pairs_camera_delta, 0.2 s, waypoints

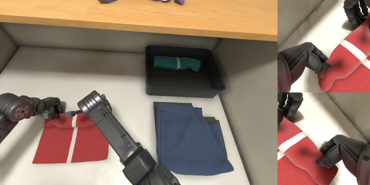R -199 88 598, -11 68 73, -24 -73 64, 17, tips 13 11 104, 19 42 105, 3 39 106, -11 38 103, -24 40 92. L -351 91 584, 0 67 74, -10 74 -67, 5, tips 13 -22 104, 18 -40 105, 3 -39 106, -11 -39 102, -23 -40 92. Base. Camera 590, 7 -52 -85

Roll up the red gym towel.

R: position x=+1 y=+3 z=+2 rotation rx=+0.1 ry=+0.0 rz=+0.0 grip=-14 thumb thumb_x=-1 thumb_y=+3 thumb_z=+0 index index_x=-1 index_y=-3 index_z=-1 middle middle_x=+0 middle_y=-2 middle_z=-1 ring ring_x=+1 ring_y=+0 ring_z=-1 little little_x=+0 little_y=+1 little_z=+0 | L: position x=+0 y=+3 z=+3 rotation rx=+0.1 ry=-0.1 rz=+0.0 grip=-5 thumb thumb_x=+6 thumb_y=-43 thumb_z=-24 index index_x=-4 index_y=+23 index_z=-14 middle middle_x=+2 middle_y=+14 middle_z=-8 ring ring_x=+0 ring_y=+0 ring_z=+0 little little_x=+0 little_y=+0 little_z=+0 | base forward=+0 left=+0 turn_left=+0.0
